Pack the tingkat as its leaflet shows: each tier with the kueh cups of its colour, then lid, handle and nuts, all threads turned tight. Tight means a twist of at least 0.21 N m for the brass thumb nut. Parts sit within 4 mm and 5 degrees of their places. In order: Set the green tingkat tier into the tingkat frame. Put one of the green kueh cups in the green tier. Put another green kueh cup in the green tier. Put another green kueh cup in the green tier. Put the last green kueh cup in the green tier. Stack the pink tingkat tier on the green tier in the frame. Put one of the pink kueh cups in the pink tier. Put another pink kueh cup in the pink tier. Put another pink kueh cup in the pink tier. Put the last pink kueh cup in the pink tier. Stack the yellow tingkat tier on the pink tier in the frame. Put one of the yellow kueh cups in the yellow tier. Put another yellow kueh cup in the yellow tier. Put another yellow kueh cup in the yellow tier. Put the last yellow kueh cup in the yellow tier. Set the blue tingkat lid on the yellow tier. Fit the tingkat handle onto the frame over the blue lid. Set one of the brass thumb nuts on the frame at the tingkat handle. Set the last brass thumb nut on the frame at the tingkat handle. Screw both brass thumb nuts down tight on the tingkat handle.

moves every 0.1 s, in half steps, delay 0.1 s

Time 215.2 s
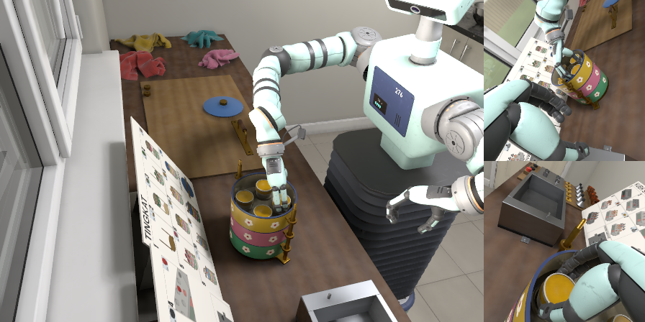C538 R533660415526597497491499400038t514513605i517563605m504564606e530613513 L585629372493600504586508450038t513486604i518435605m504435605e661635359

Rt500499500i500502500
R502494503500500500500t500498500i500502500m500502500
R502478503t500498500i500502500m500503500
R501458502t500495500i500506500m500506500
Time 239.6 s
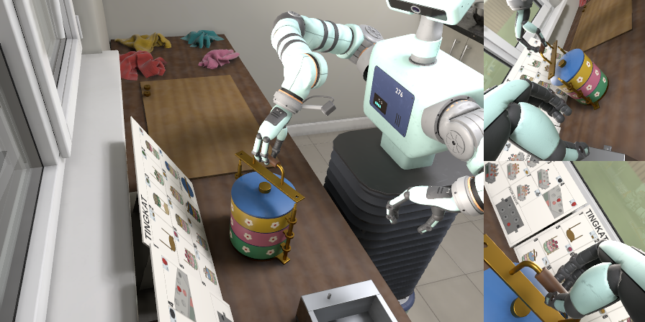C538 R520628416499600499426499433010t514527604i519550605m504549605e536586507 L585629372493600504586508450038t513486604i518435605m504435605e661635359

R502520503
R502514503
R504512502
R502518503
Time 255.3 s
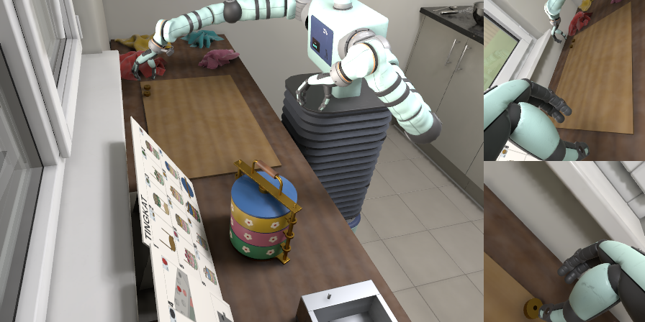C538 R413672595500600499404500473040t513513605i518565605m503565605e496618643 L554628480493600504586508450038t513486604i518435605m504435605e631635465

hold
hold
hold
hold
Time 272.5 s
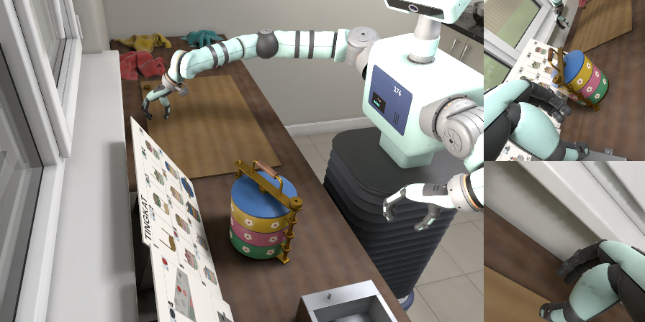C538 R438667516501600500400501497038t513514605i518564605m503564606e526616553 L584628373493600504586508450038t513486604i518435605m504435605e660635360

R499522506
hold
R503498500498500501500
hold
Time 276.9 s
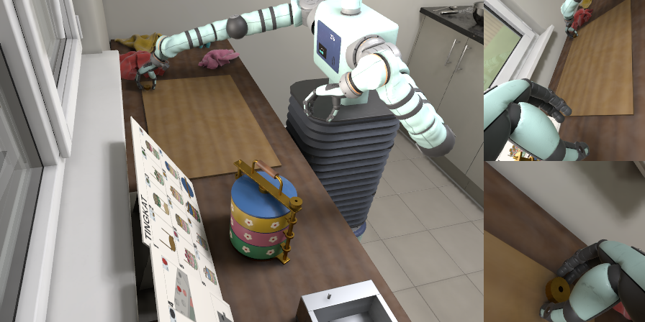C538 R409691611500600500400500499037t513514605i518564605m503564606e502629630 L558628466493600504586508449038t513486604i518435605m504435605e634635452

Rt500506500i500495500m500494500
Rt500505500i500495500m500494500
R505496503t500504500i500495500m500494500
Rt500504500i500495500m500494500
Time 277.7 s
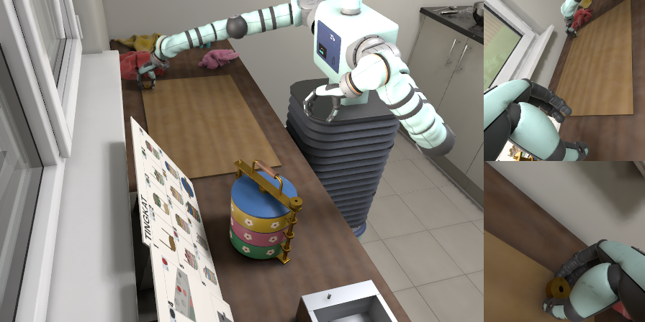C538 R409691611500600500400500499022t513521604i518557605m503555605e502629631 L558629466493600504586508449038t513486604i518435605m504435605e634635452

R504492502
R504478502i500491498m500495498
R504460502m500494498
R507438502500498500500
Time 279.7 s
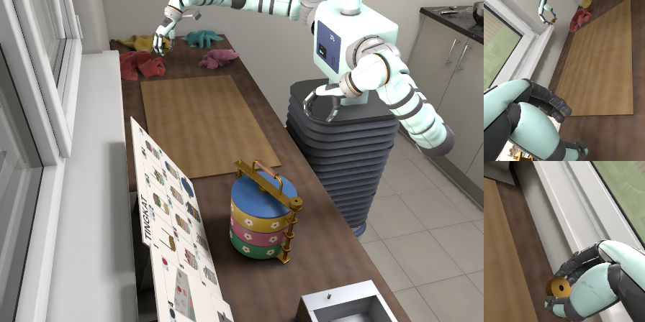C538 R439636577500600501435500424021t513523604i518556605m503555605e501606650 L558628466493600504586508449038t513486604i518435605m504435605e634635452

R546460451497464500500
R545466454500464500500
R547470453500464500500
R544476453500464500500
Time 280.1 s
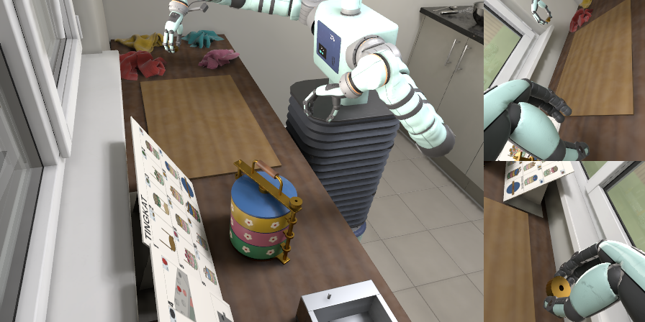C538 R449628565499600500459500409021t513523604i518556605m503555605e500604644 L558629466493600504586508449038t513486604i518435605m504435605e634635452

R544480453499464498500
R547486453499464498500
R545490454500464500500
R544494453500464500500e502496450
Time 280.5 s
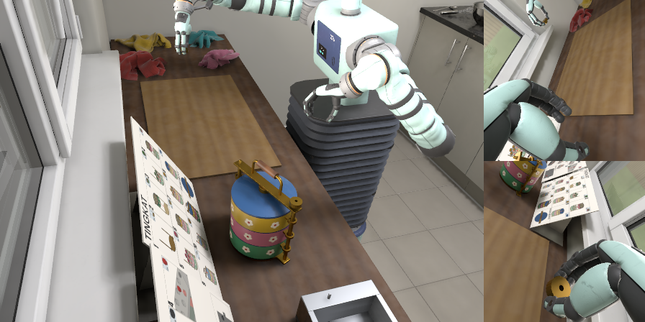C538 R459625554500600500486500401021t513523604i518556605m503555605e499603636 L558629466493600504586508449038t513486604i518435605m504435605e634635452

R546496451500464500500e505496451
R547496453499466498500
R545496454499466498500
R545496454498464501500
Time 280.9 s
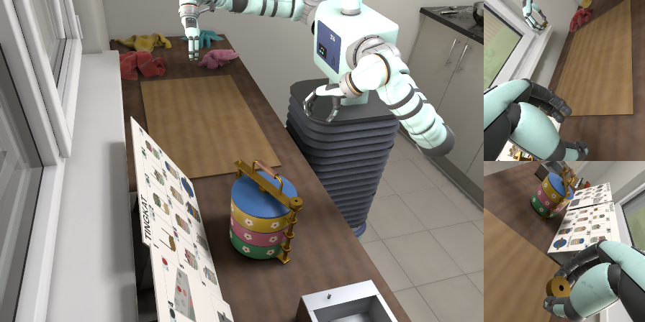C538 R468624543501600500513500401021t513523604i518556605m503555605e500603625 L558629466493600504586508449038t513486604i518435605m504435605e634635452

R545498454498464501500
R541498458500468500500
R537496463500472500500
R527496473500480500500
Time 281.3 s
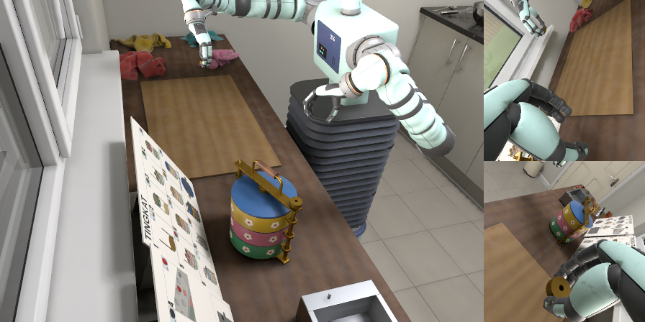C538 R477625532500600500538500408021t513523604i518556605m503555605e502602613 L558629466493600504586508449038t513486604i518435605m504435605e634635452

R519496485500486500500
R511498494
hold
hold
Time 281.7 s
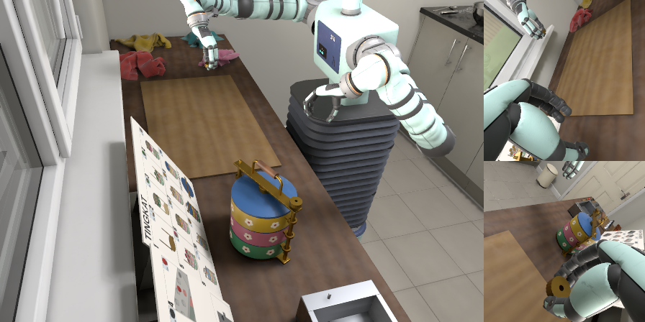C538 R480625528500600500546500411021t513523604i518556605m503555605e505602606 L558629466493600504586508449038t513486604i518435605m504435605e634635452

hold
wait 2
B500502500
B500509500
B500519500
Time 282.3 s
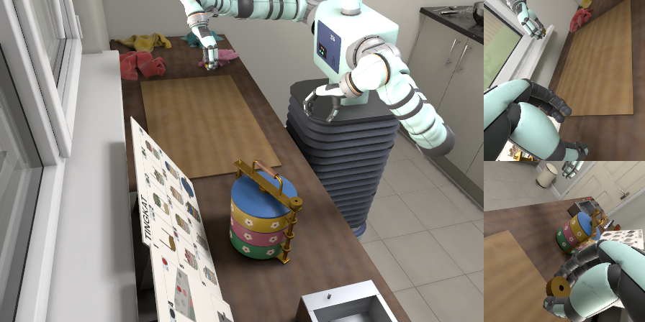C538 R480625528500600500546500411021t513523604i518556605m503555605e505602606 L558628466493600504586508449038t513486604i518435605m504435605e634635452

B500529500
B499537500
B499545500
B499552500
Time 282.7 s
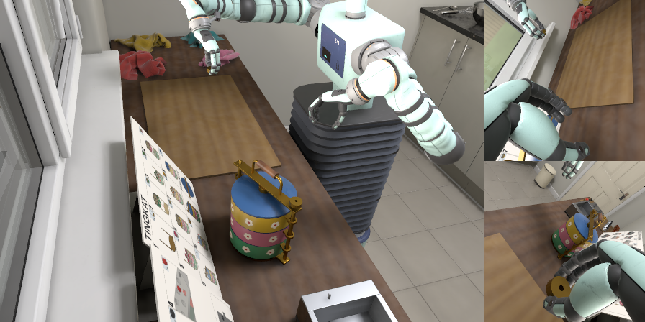C538 R483625518500600500546500411021t513523604i518556605m503555605e508602595 L561628455493600504586508449038t513486604i518435605m504435605e637635441

B499558500
B499562501
Rm500495499 B500565501
B500567500
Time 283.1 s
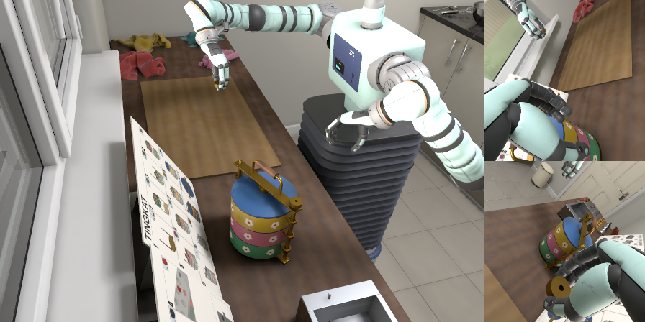C538 R490625493500600500546500411021t513523604i518556605m503555605e515602570 L568628430493600504586508449038t513486604i518435605m504435605e644635417

B499566500
B499564500
B499562501
B499558501
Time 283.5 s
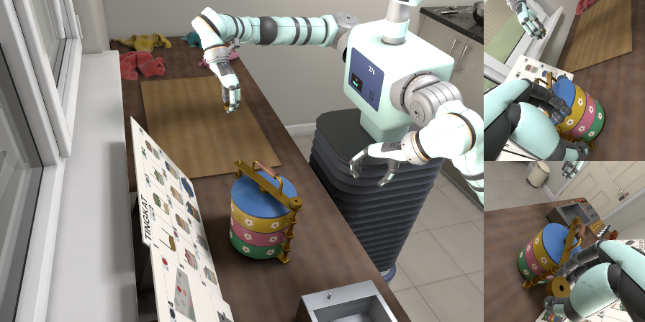C538 R498625464500600500546500411021t513523604i518556605m503555606e523602542 L576629401493600504586509449038t513486604i518435605m504435605e652635388

R502496506 B499551500
B500544500
B500536500
B500527500
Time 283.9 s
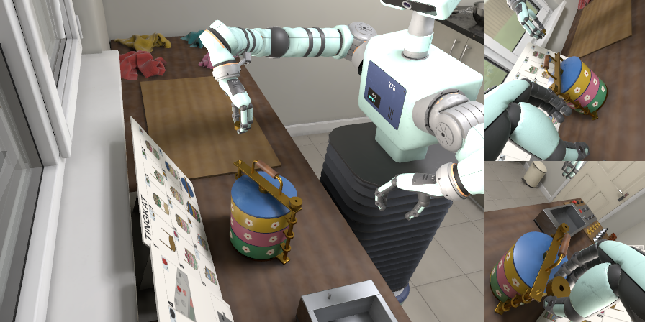C538 R505625441500600500546500411021t513523604i518556605m503555606e529602520 L583629379493600505586509450038t513486604i518435605m504435605e659635366

B500518500
B500508500
hold
hold
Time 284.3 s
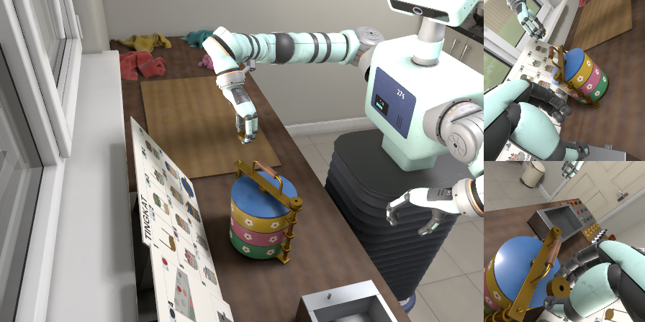C538 R507625433500600500546500411021t513523604i518556605m503555606e531602512 L585629370493600505586509450038t513486604i518435605m504435605e661634358

B500500500
L500500500502500499500
L492502503506500498500e485506497
L484502512508498497500e475508494
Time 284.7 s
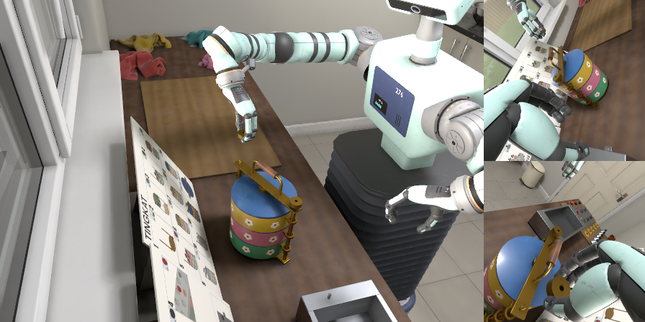C538 R507625434500600500546500411021t513523604i518556605m503555606e531602512 L585628372493600505586508450038t513486604i518435605m504435605e661635358

L476502524511498494500e468504492
L466502534514498492500e457506491
L460502539514496489500e444508490
L456502545515496486500e436506489
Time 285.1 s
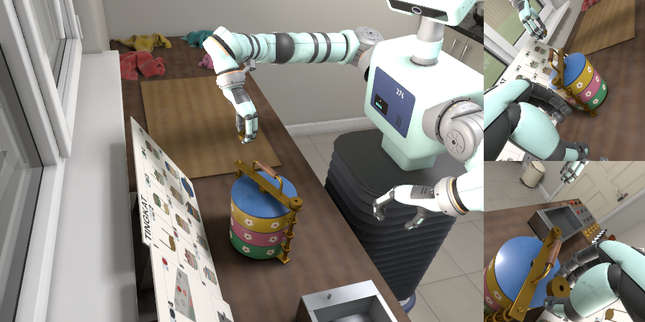C538 R507624434500600500546500411021t513523604i518556605m503555606e531602512 L579630376498599513587508451038t513486604i518435605m504435605e654636356

L452500553516496482500e429502490
L447498559515496480500e421496491
L445496566513494477500e415490493
L447494572509492475500e411482496
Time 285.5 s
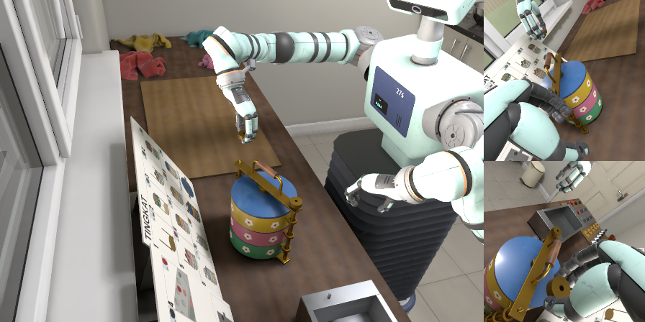C538 R507624434500600500546500411021t513523604i518556605m503555606e531601512 L569631387511596524589501455038t513486604i518435605m504435605e639635354

L448492576505490473500e409472500
L451490577501486472500e407462504
L454488574493482472500e409450508
L459490571486476473500e413440512
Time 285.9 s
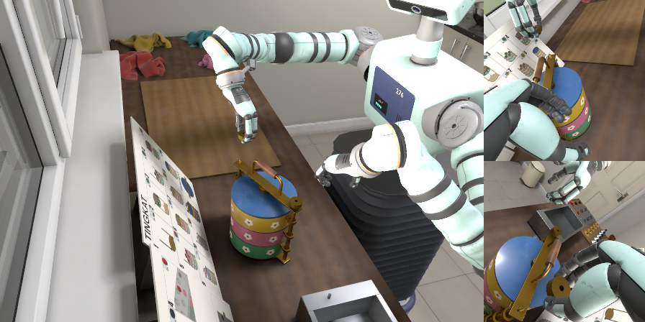C538 R507625434500600500546500411021t513523604i518556605m503555606e531601512 L558630403530591529591482461038t513486604i518435605m504435605e619628354

L464490564483472475500e424432516
L468488556478466479500e432422520
L469488545474462483500e440416524
L472488532470456488500e453410527
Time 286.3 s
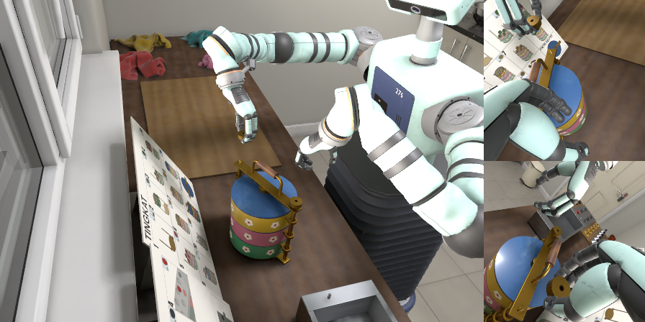C538 R507625434500600500546500411021t513523604i518556605m503555606e531601512 L549628416543587524590460485038t513486604i518435605m504435605e602612357

L475486517469452493500e468408527
L477482503469450499500e478408530
Re502498496 L477478490468448505500e486412531
L480474478469446509500e498418530
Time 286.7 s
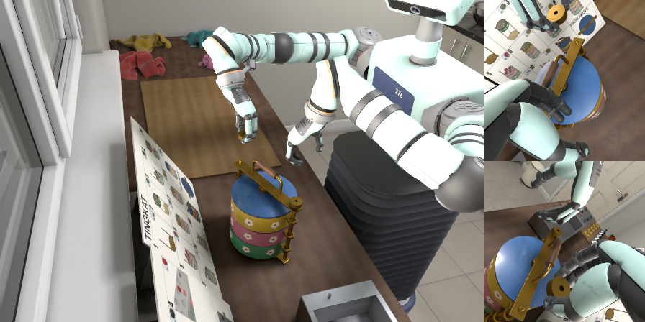C538 R507625434500600500546500411021t513523604i518556605m503555606e531601512 L543626420541589518585455527038t513486604i518435605m504435605e594591363

L484470470473446514500e508422529
L484464464474450518500e517424528
L489462460476452519500e515438526
Rt501512497i499491497m501494498 L494460459479456519500e517446525
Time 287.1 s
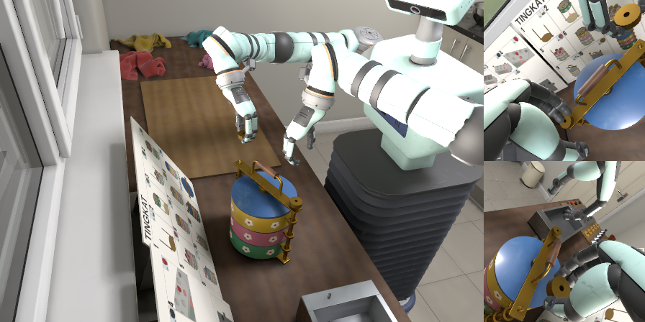C538 R507625434500600500546500411021t513523604i518556605m503555606e531601512 L538620413526596512570473566038t513486604i518435605m504435605e596573370

L496460460482460519500e520452522
L499462463485466520500e520458520
L501466469487472515500e518468516
L503472475490476513500e511476514
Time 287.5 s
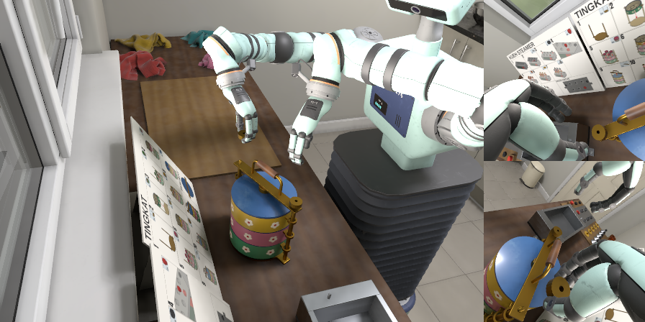C538 R507625434500600500546500411021t513522604i518556605m504555606e531601512 L536613403508599505548491587038t513486604i518435605m504435605e602562374

L504478482493484511500e507484509
L503484490495490507500e503490508
hold
L501496502
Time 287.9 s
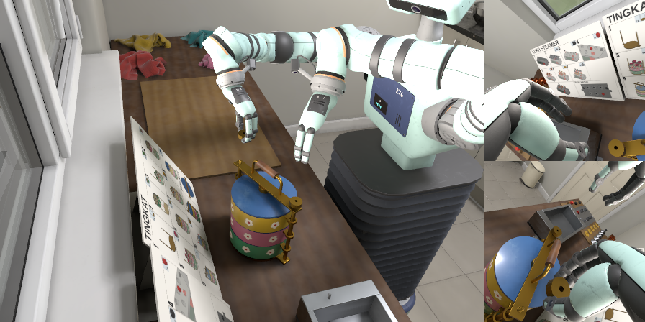C538 R507625434500600500546500411021t513522604i518556605m504555606e531601512 L536608398500600501536499593038t513486604i518435605m504435605e605558376

hold
hold
R501508507 L502510503
R499520511 L502526503
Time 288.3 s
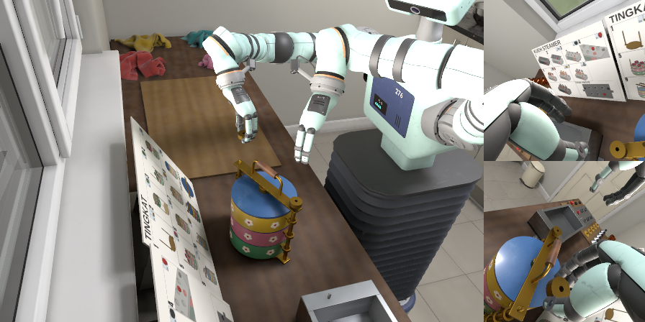C538 R507625434500600500546500411021t513522604i518556605m504555606e531601512 L536608398500600500535500594038t513486604i518435605m504435605e605558376

R499532511 L502542503
R499538506 L500556503
R501534504 L501568502
R502524503 L502576503
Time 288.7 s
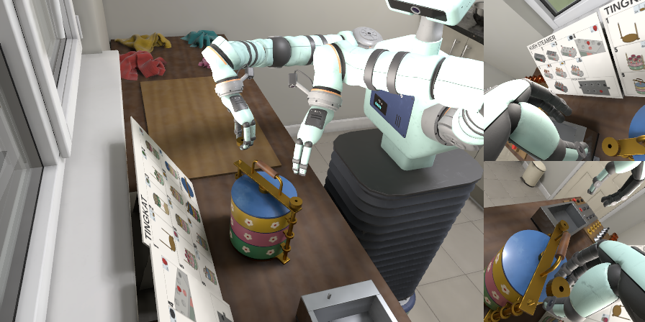C538 R506632435500600500546500411021t513522604i518556605m504555606e530606514 L536618398500600500535500594038t513486604i518435605m504435605e602561375

R502512503 L502570503
L504558502
L504542502
L502526503
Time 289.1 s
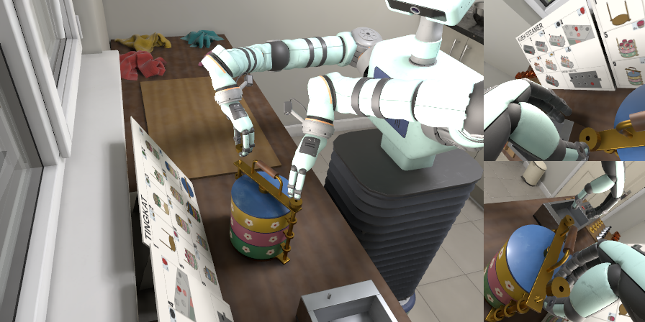C538 R506636435500600500546500411021t513522604i518556605m504555606e530609515 L536634398500600500535500594038t513486604i518435605m504435605e598566373

L502512503
hold
hold
hold
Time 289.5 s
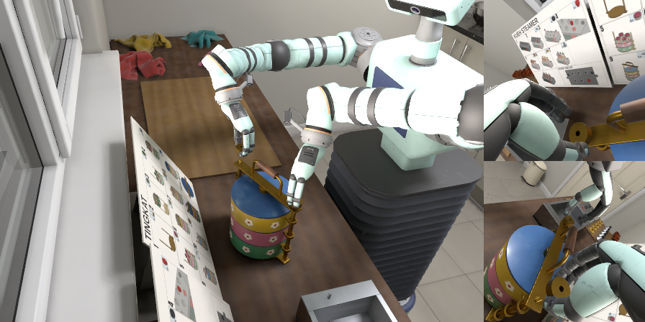C538 R506635435500600500546500411021t513522604i518556605m504555606e530609515 L536638398500600500535500594038t513486604i518435605m504435605e596568373

R502512503 L502508499498500501500t500498500i500502500
R501526502 L502520499t500492499i500506499m500502499
R498526501 L501522502t500498500i500502500m500501500
R500520503 L501516502t500492499i500505499m500504500
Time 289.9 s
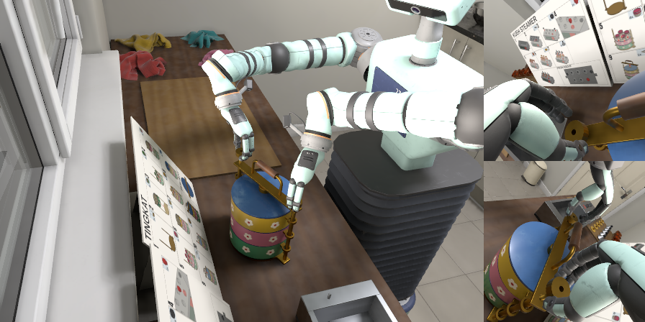C538 R506639435500600500546500411021t513522604i518556605m504555606e530611515 L536641398500600500535500594032t513482604i518439605m504436605e595569373

R502518503 L503508500t500503500i500498500m500501500
R502514503500500503500
R504506502 Lt500504501
R502500503500500500500
